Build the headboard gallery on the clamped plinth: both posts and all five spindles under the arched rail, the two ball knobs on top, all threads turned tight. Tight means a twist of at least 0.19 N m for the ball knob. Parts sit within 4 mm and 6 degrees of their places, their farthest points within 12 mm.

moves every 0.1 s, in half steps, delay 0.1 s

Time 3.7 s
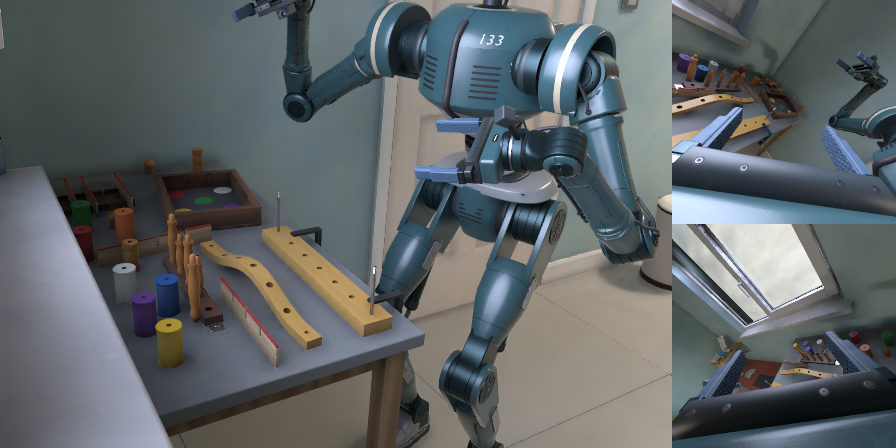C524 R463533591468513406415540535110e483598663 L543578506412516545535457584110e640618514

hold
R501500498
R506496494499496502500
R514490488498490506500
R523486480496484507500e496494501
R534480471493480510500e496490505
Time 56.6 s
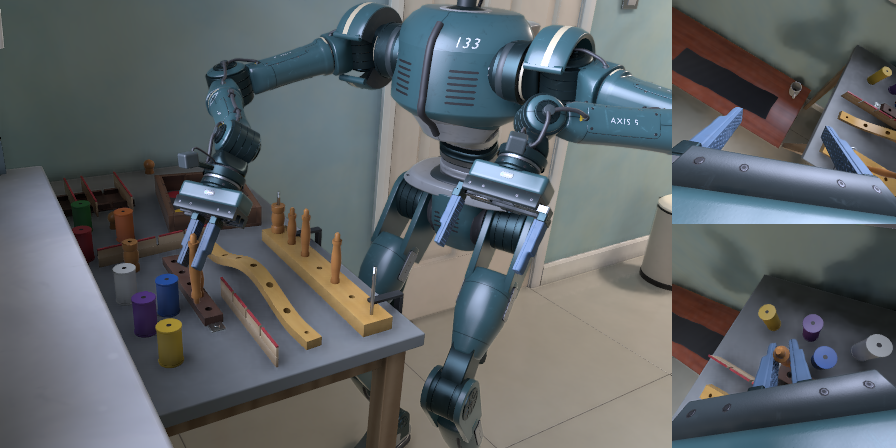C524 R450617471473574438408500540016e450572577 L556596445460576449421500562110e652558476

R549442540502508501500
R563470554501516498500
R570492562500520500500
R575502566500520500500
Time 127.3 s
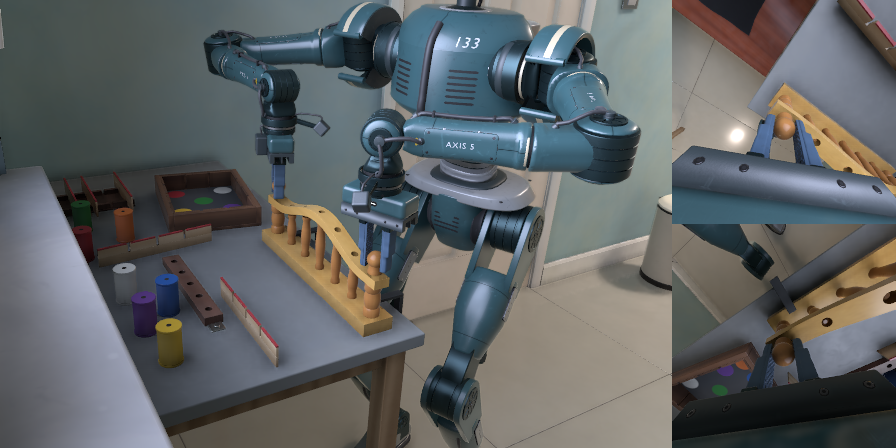C524 R477620553499600500510500400026e441562618 L523617473501600500423501564026e597561463

R507500505499590497500e502506505 L501500503503590503500
R507500505501562498500e499500502 L501500503503562503500
R507500505501528498500 L501500503503528503500
hold
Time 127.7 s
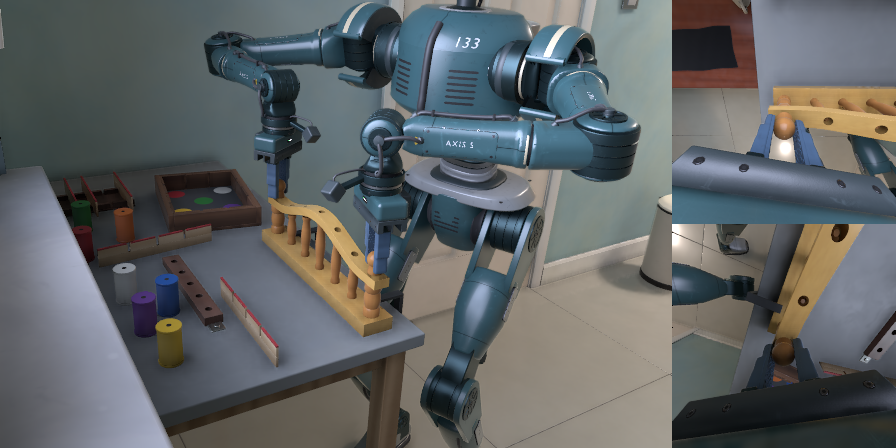C524 R477620553499600500455500410026e441563618 L523617473501600499469501595026e597561463

hold
R502500501500500500500
hold
hold
hold
R500500500
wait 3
R500500500500500500510 L501500503503500499510
hold
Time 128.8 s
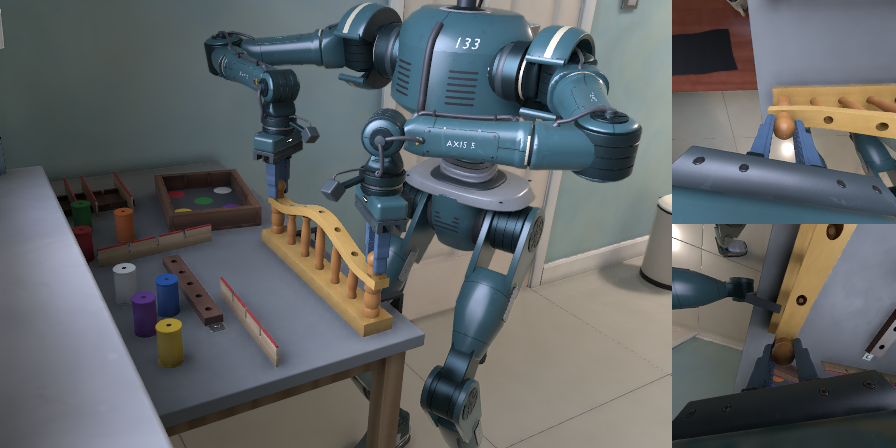C524 R477620553499600500454500411026e441563618 L523617473500600499470501595026e597561463

hold
L500500500502498501500
hold
R502500501501476498500 L500500500500476500500
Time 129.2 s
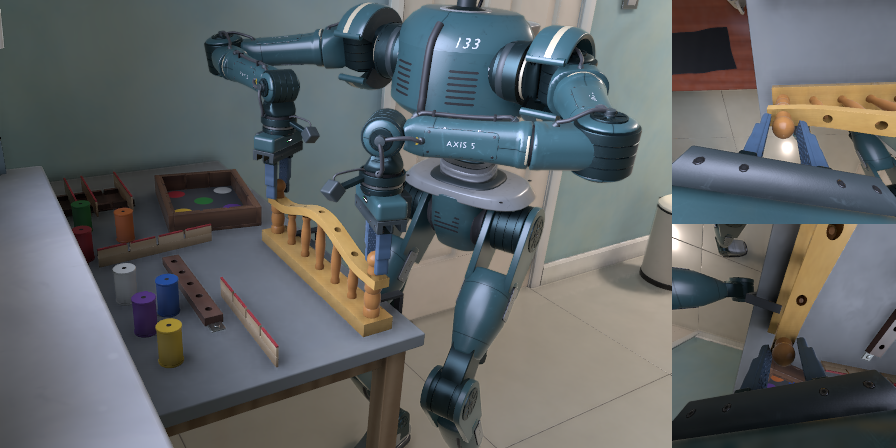C524 R477620553499600500454500411036e441563618 L523617474500600500470500595036e597561463

R506500502501442498500 L500500500500442500500
R504500501500416500500 L500500500500416500500
R502500501500400500500 L500500500499400497500
R500500500500392500500 L500500500499394497500e500500500
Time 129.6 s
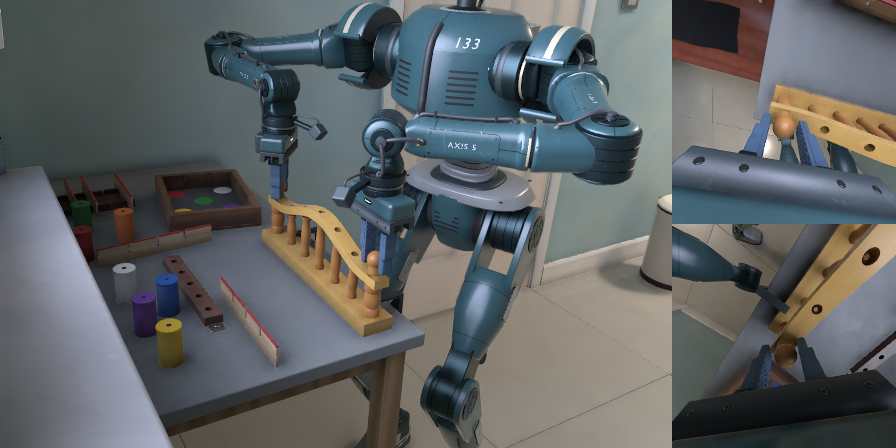C524 R478620553500600501490501400036e441563618 L523617474500600500437499577036e598562463

R499500502498392499500 L500500500499392497500
R500500500498392499500e499490502 L500500500499390497500
R500500500499392502500 L500500500499392497500
R500500500499392502500 L498500499499392497500
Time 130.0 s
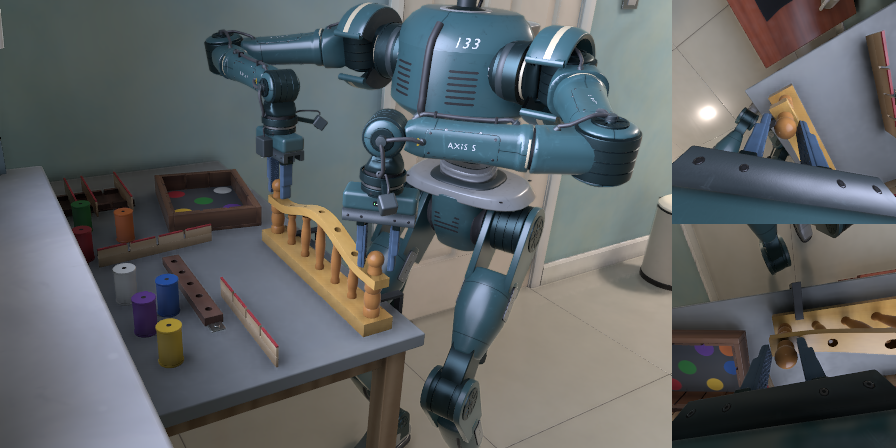C524 R478620553501600500565500424036e441562618 L523617474500600500400500507036e597563463

R500500500500392500500 L498500499499392497500
R500500500500392500500 L500500500498392499500e504502500
R500500500500390500500 L502500501498392499500
R500500500500390500500e499490497 L500500500501390498500
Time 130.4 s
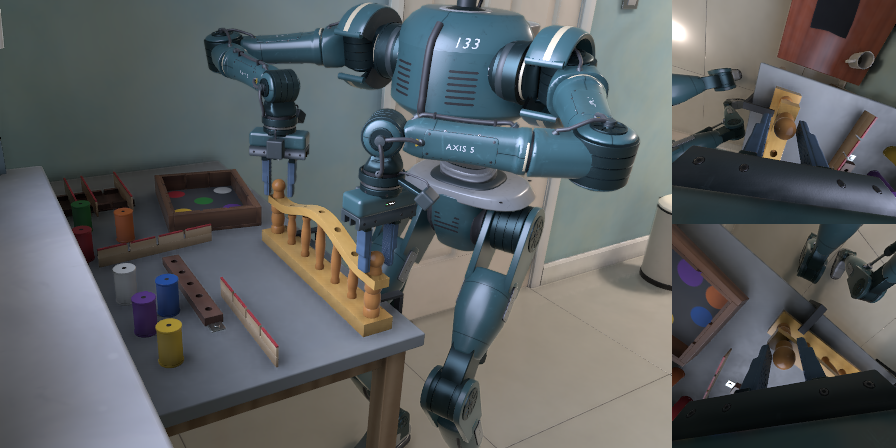C524 R478620553500600500600500496036e441561618 L523617474500600500426500433036e597564463

R500500500500392500500 L500500500501390498500
R500500500499392502500 L500500500499392497500
R500500500499392502500 L500500500499392497500e502504501
R500500500500392500500 L500500500499392497500
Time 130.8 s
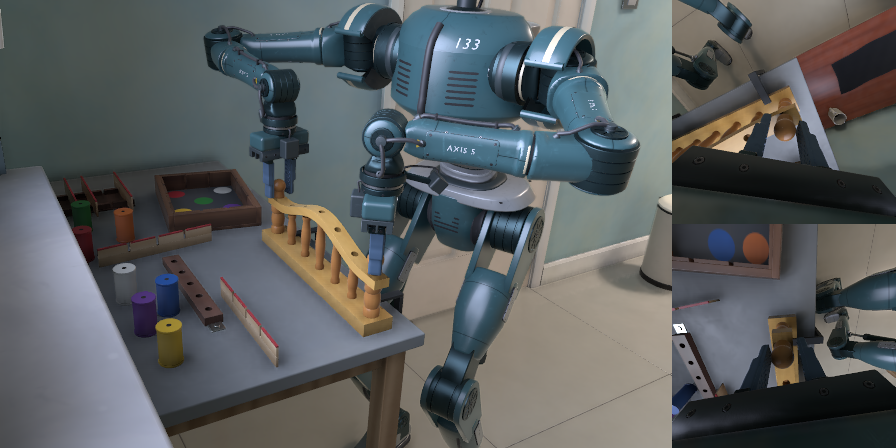C524 R478620553500600500571500570036e441560618 L523617474500600500499500400036e597566463

R500500500500392500500 L500500500499392497500
R500500500500392500500 L500500500501392498500e502506501
R500500500500392500500 L500500500500392500500
R500500500500392500500 L501500498498392499500
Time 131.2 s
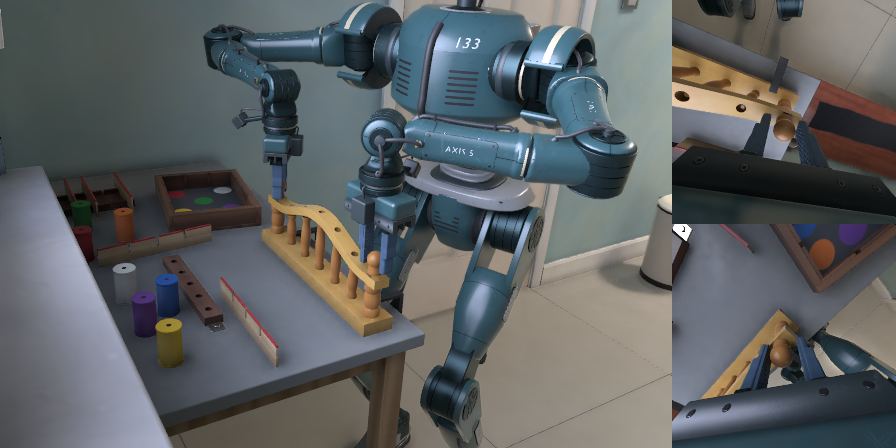C524 R478620553500600500498500600036e441559618 L523617474500600500572500431036e597567464

R500500500500390500500e499490497 L500500500499390497500
R500500500500392500500 L500500500499390497500
R500500500500392500500 L500500500499392497500e497504501
R500500500498392499500 L500500500500392500500
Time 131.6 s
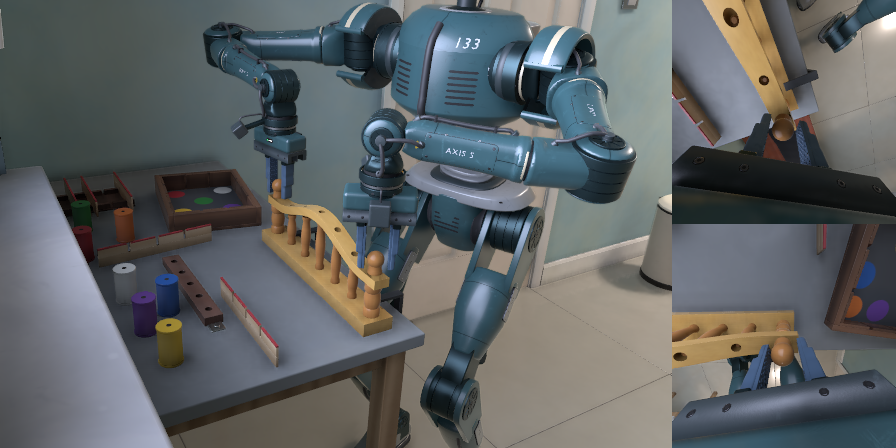C524 R478620553500600501426500567036e441558617 L523617474501600500600499506036e597569464

R500500500498392499500 L500500500500392500500
R500500500499400502500 L500500500499400497500
R500500500499410502500 L500500500499412497500e497504501
R500500500500440500500 L500500500500442500500
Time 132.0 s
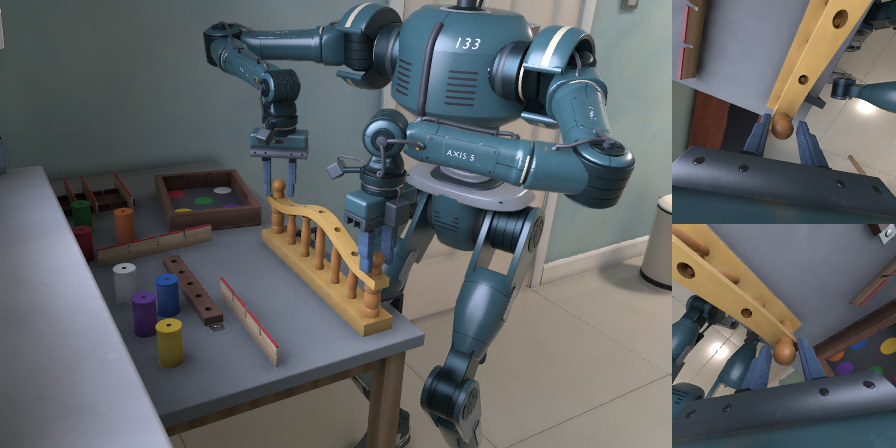C524 R478620553500600500400500494036e441558617 L523617474500600500566500575036e597571464

L500500500500476500500
R500500500500496500500
R498500499500500500488 L500500500500500500488
L500500500
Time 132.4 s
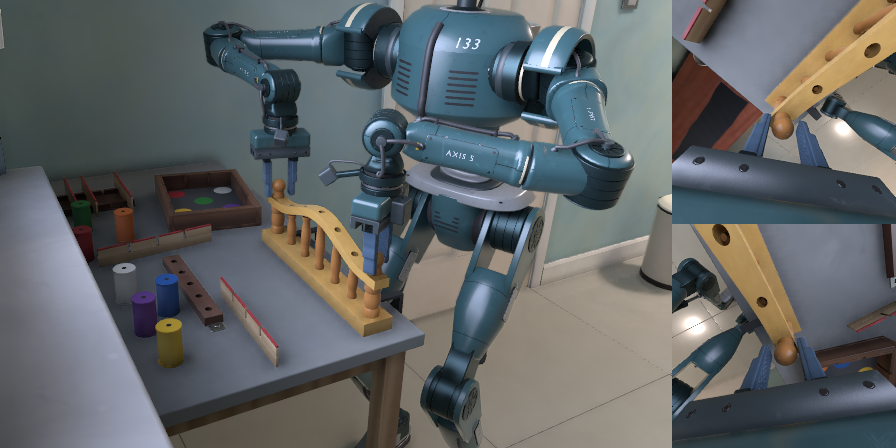C524 R478620553500600500405500468036e441558617 L523617474500600500544500590036e597571464

R500500500
L501502503
hold
R504500501500524500497 L501502503500524500497
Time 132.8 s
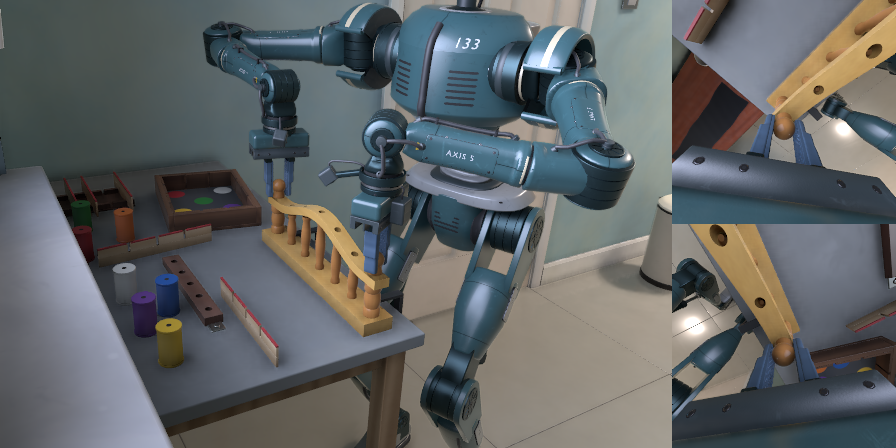C524 R477620553500600500405500468026e441558617 L523617473500600500544500590026e597571464

R504500501501558498500e499498502 L501502503500558500500
R502500501501586498500 L501502503502586501500
R502500501500602500500 L501502503502602501500
R502500501500606500500 L501502503501608503500
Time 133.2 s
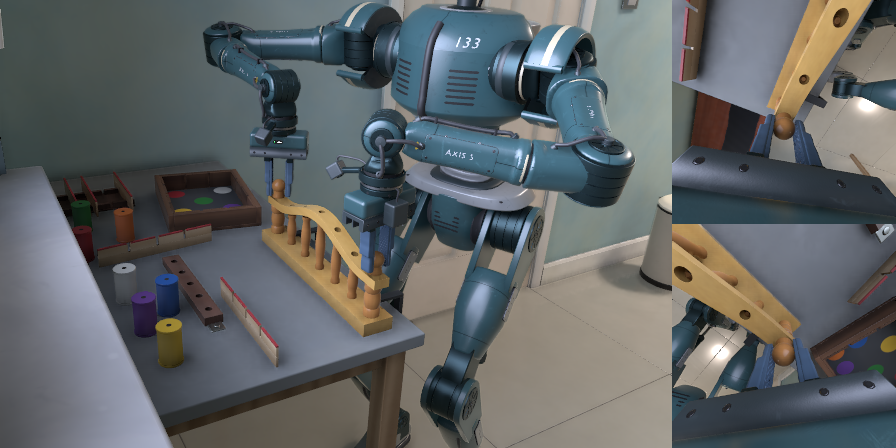C524 R478620553500600500401500515026e441558617 L523617473500600500580500560026e597570464

R501500503501608498500e499500502 L501502503501610503500e503488497
R499500502500610500500 L501502503501612503500
R499500502500610500500 L503502503501612503500
R499500502500610500500 L503502503501610503500
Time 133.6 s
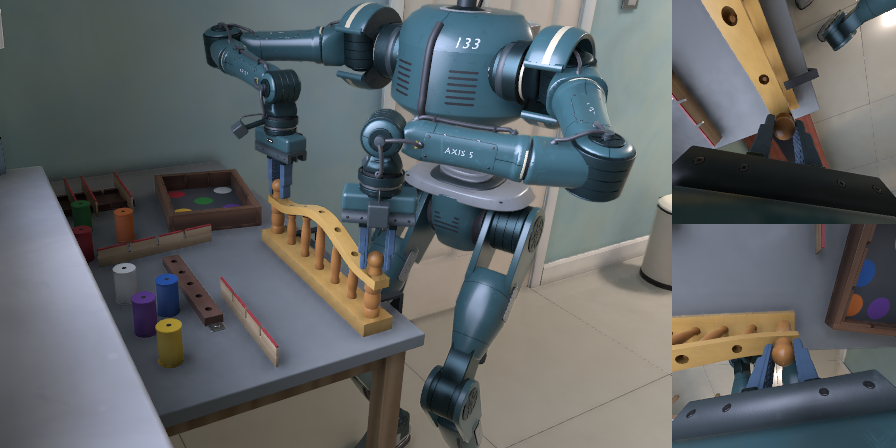C524 R478620553500600500443500582026e441558617 L523617473501600500599499483026e597568464

R499500504500608500500e500502504 L503502503503610503500
R499500504500610500500 L503502503503612503500
R499500504500608500500 L503502503503610503500e503486497
R498500506500610500500 L503502503503610503500
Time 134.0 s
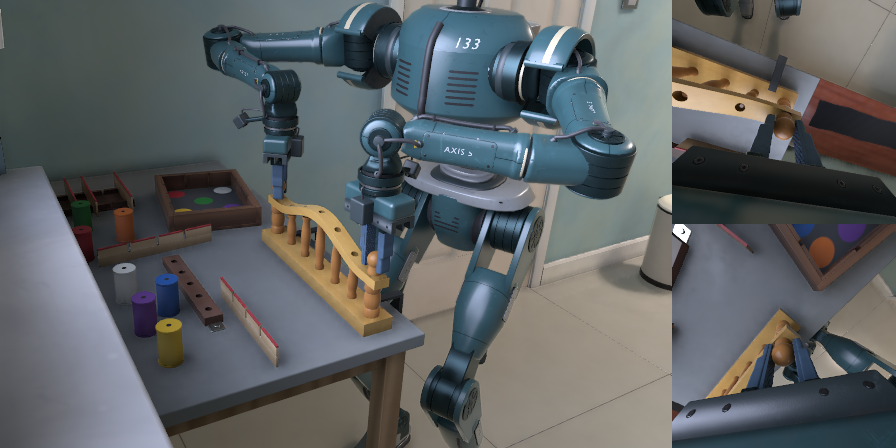C524 R478620553500600501521500598026e441559617 L523617473501600499555499416026e597567464

R498500506500610500500e500498506 L503502503503610503500
R500500506500608500500 L503502503504610501500
R499500508500608500500 L503502503504610501500
R499500508501608498500 L503500503504610501500
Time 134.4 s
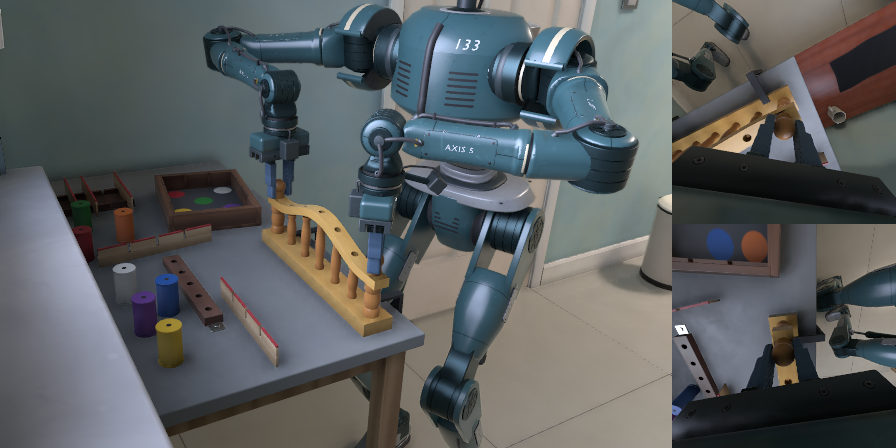C524 R478620552500600500585500552026e441560617 L523617473500600498477498403026e597565463

R501500509501610498500 L503500503504610501500e503490499
R501500509503610499500 L503500503504610501500
R503500510503610499500 L504500501502610501500
R503500510501608498500 L504500501502610501500
